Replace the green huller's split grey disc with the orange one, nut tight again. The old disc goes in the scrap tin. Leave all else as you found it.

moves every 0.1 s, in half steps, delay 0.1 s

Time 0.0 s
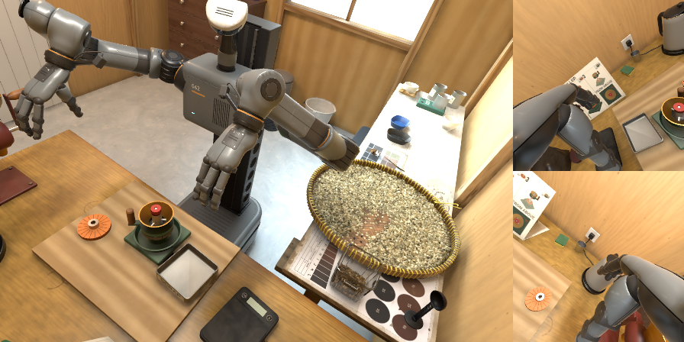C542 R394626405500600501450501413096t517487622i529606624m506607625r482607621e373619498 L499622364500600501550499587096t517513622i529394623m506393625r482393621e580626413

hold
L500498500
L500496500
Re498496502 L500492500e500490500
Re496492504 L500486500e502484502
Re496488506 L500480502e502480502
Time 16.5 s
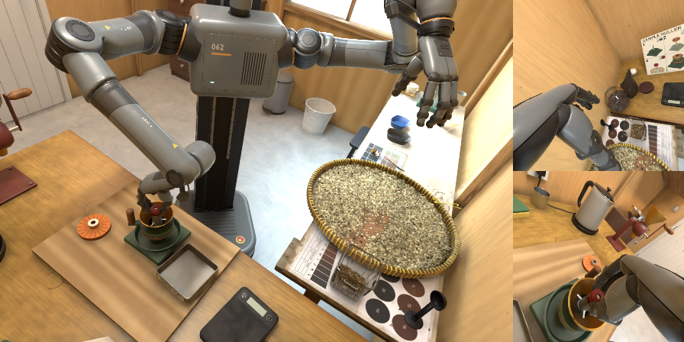C542 R458670381500600500401500514018t517530623i525565624m506564624r486543556e416576406 L596573390500600501480499598096t517513622i529394623m506393625r482393621e625577481

R502500502500454500500t502527490i499485495e498480504
R504500500500406500500
R504500502500388498500
R504500502500386498500t502525491i499486496m500487495
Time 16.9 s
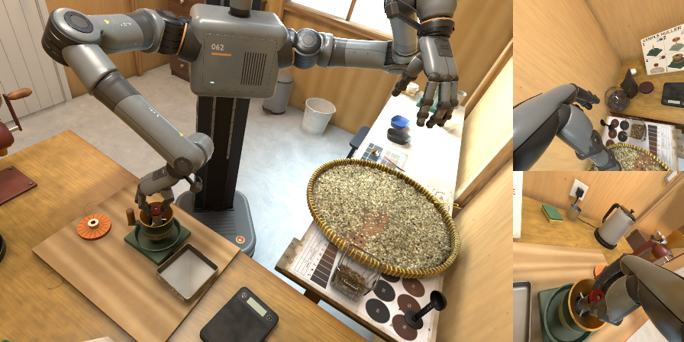C542 R458670381500600500408500461018t516530623i525564624m506564625r486543556e413570408 L596573391500600501481499598096t517513622i529394623m506393625r482393621e625577481

R502500504500384498500e447462544
R502500504498384498500t503524492i499487496
R502500506498386500500t503523492i499488496m500488495
R500500506500388500500t503522492i499489496
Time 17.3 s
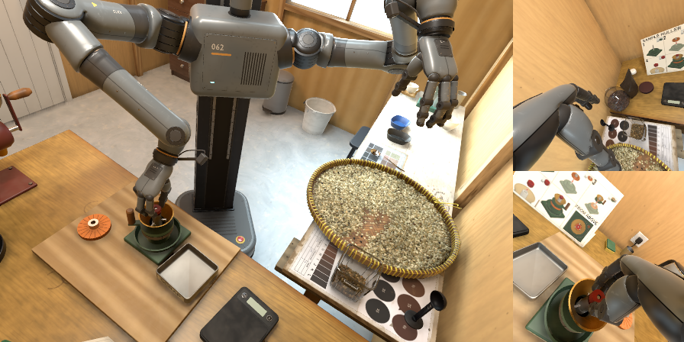C542 R458670381499600500469500405018t515529623i525564625m506565625r486543556e400564419 L596573390500600501481499598096t517513622i529394623m506393625r482393621e625577481

R500500506500392498500t503521493m500489495
R498500506500398498500t504523492i499488496m500488495e444498574
R500498504500430498500t504526490i499486495m500486494
R500498502500470498500t505528489i499485494m500484493
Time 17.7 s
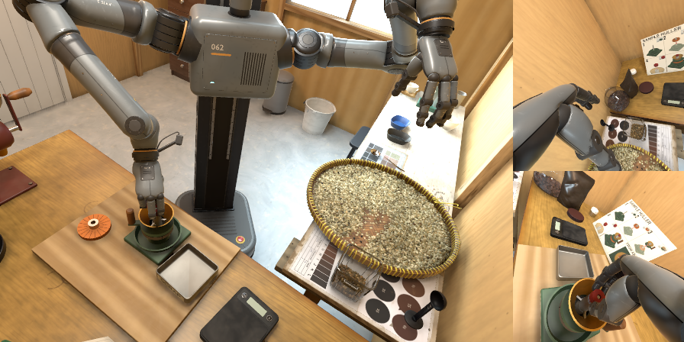C542 R458670382499600499537500407018t516530623i525564624m506565625r486543556e389562433 L596573390500600501480499598096t517513622i529394623m506393625r482393621e625577481

Ri499484494
Rt504529488
Rt504527490i499486495m500486494
Rt502512497i500494499m500493498
R500500502500500500500t500499500i500501500m500499500e494506504
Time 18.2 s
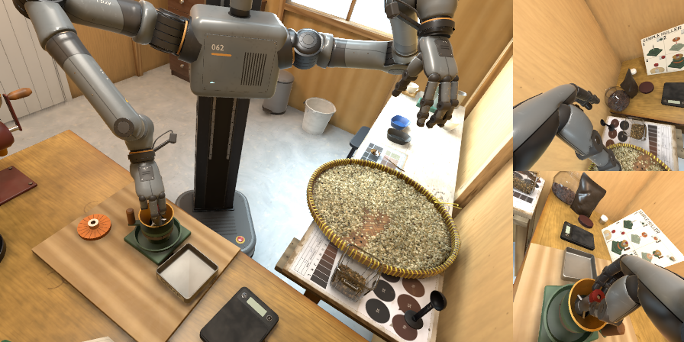C542 R458670382500600499540500408018t516530623i525564624m506565624r486543556e389562434 L596573390500600501480499598096t517513622i529394623m506393625r482393621e625577481

Rt500499500m500501500
R500500502502498500500t500499500i500501500m500502500
R500500502t500498500i500501500
Rt500496500i500503500m500503500
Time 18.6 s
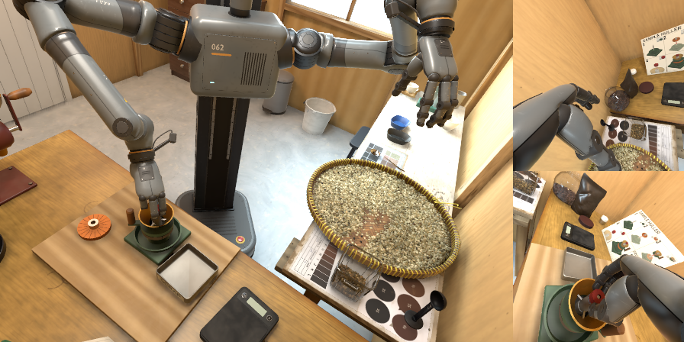C542 R458670382500600500541500409023t516527623i525567625m506567625r486543556e388563434 L596573390500600501480499598096t517513622i529394623m506393625r482393621e625577481

R500500500500530500500t501494500i501507500m500505499r500499505
R500500498500570500500m500506499
R502500496500598500500i500502500m500503500r500499505
R504500494500612500500r500499505e563514418
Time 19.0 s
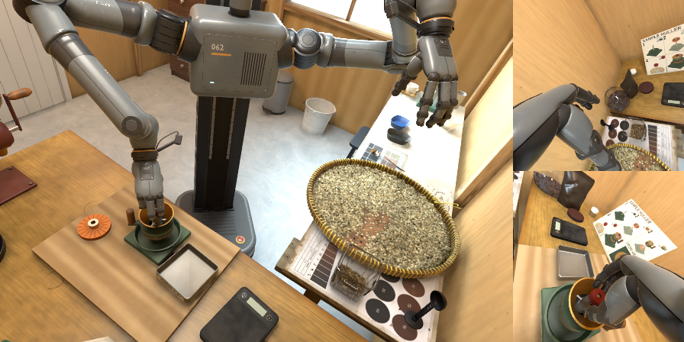C542 R457670382500600500510500400034t516522623i526573625m506573624r487541560e392565428 L596573391500600501480499598096t517513622i529394623m506393625r482393621e625577481

R504500496500620500500i500499500m500499500r500499505
R502500496500622502500r500499504
R500500498502622502500
R500500498502622502500r500500501e562536448
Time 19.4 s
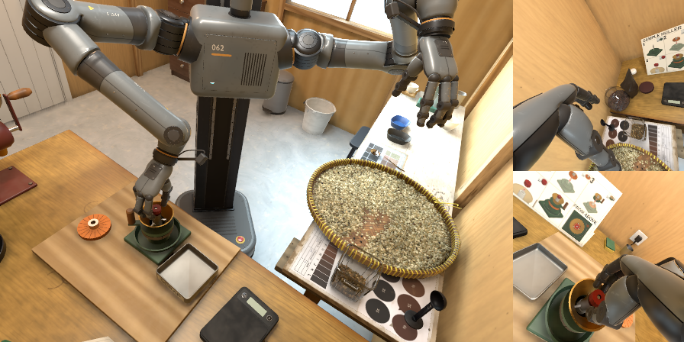C542 R458670381501600500430501428034t517521623i526572625m506573624r487540566e407571412 L597573390500600501480499598096t517513622i529394623m506393625r482393621e625577481

R498500498502622502500
R498500498500624502500
R498500500502624500500
R498500502502622500500
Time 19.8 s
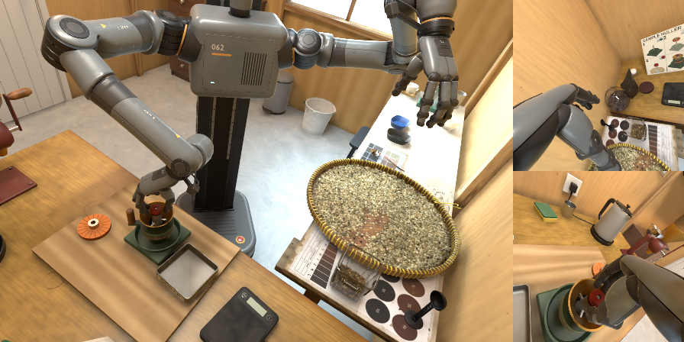C542 R458670381500600500401500511034t517521623i526572625m506572624r487540566e414579406 L597573390500600501480499598096t517513622i529394623m506393625r482393621e625577481

R496500502502620500500e496530500
R496500502500620500500
R498500500500622500500
R498502502502622498500
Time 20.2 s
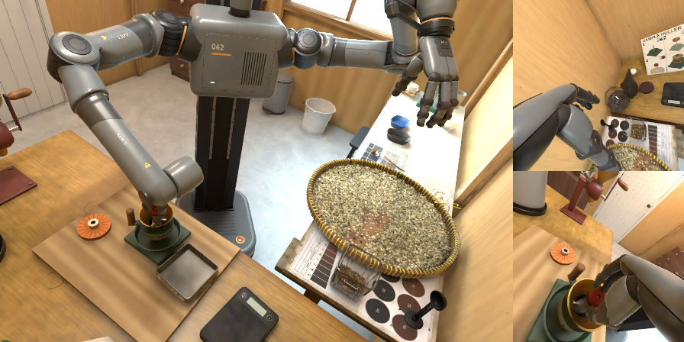C542 R457670381500600500446500584034t517521623i526572625m506572624r487540566e412586408 L596573390500600501480499598096t517513622i529394623m506393625r482393621e625577481

R498500500500620498500
R496500500500620498500
R496500502500622498500
R498500502500622498500
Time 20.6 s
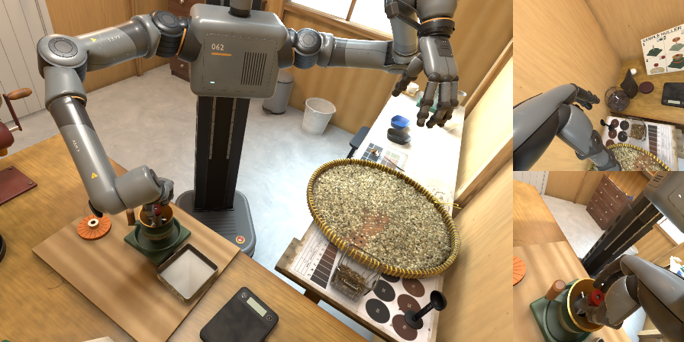C542 R457670381500600500532500595034t517521623i526572625m506572624r487540566e399588416 L596573390500600501480499598096t517513622i529394623m506393625r482393621e625577481

R500498502500622498500
R500498502500622498500
R500498502500622498500t500504500i500496500m500496500
R498498502498622498500t500509500i499490500m500490500
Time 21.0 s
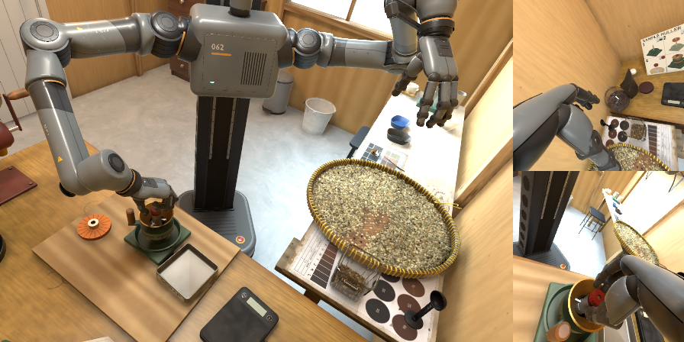C542 R457670382499600501594501534034t517521623i526572625m506572624r487540566e386584432 L596573390500600501481499598096t517513622i529394623m506393625r482393621e625577481

R498498500498602498500t501505500i500498500m500498500
R500498500498556498500t502515496i499493498m500494497r500500498
R500498500498518498500t503523492i499489496m500489495r500500497
Rt503527489i499486495m500486494
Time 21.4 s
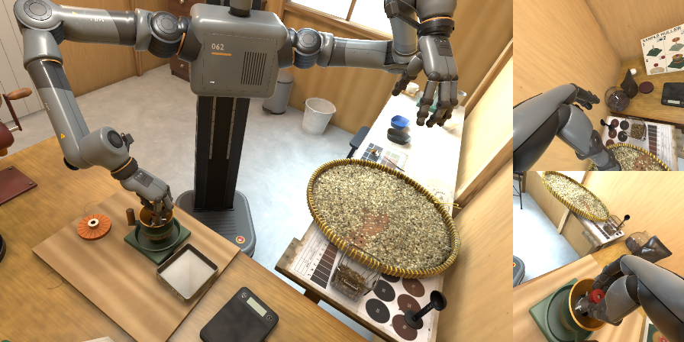C542 R457670382500600500597501476020t517530623i525566624m506567624r487540565e381579440 L596573391500600501480499598096t517513622i529394623m506393625r482393621e625577481

Rm500487495r500500497
Rt503527490i499485496m500486495r500500497
R502498500500496500500
R500500498500460500500r500500497
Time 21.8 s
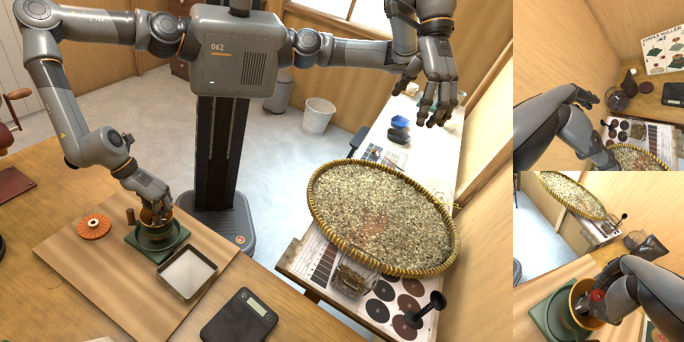C542 R457670382500600500597500476018t517531622i525565624m506566624r487540562e381579440 L596573390500600501481499598096t517513622i529394623m506393625r482393621e625577481

R498500498500414502500e523524453
R500500498500386500500
R500500498500378500500r500501498
R500500498498378500500
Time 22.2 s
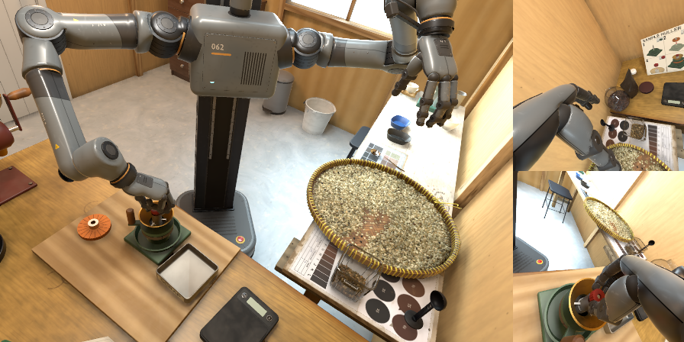C542 R457670382501600500592499539018t518531623i525565624m506566624r487540559e389586427 L596573390500600501480499598096t517513622i529394623m506393625r482393621e625577481

R502500498498378502500
R502500498500378502500t502527489r500501499e574510430
R502502500500378504500
R504500500498378504500
